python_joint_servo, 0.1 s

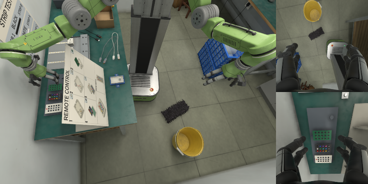R joints 53 22 34 30 148 104 -6, 398 -621 879, 1 0 -100, -17 99 0, 86, tips 18 -51 147, 18 51 147, -18 51 147, -18 -51 147. L joints 23 -25 79 60 61 -149 128, 432 342 1016, 0 0 -100, 0 -100 0, 126, tips 18 74 147, 18 -74 147, -18 -74 147, -18 74 147. Torso joints 819. Base. Camera 755 -135 1584, -40 7 -92, 0 100 8
right.servo_j([0.932, 0.391, 0.589, 0.531, 2.577, 1.817, -0.098])
right.gripper.move(0.086)
right.move_thumb(0.018, -0.051, 0.147)
right.move_index(0.018, 0.051, 0.147)
right.move_middle(-0.018, 0.051, 0.147)
right.move_ring(-0.018, -0.051, 0.147)
left.servo_j([0.394, -0.443, 1.373, 1.045, 1.064, -2.600, 2.240])
left.gripper.move(0.126)
left.move_thumb(0.018, 0.074, 0.147)
left.move_index(0.018, -0.074, 0.147)
left.move_middle(-0.018, -0.074, 0.147)
left.move_ring(-0.018, 0.074, 0.147)
torso.move(0.819)
base.move(0.000, 0.000, 0.000)

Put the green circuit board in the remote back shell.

right.servo_j([0.926, 0.466, 0.461, 0.492, 2.622, 1.700, -0.038])
right.gripper.move(0.087)
left.servo_j([0.393, -0.442, 1.372, 1.044, 1.063, -2.600, 2.241])
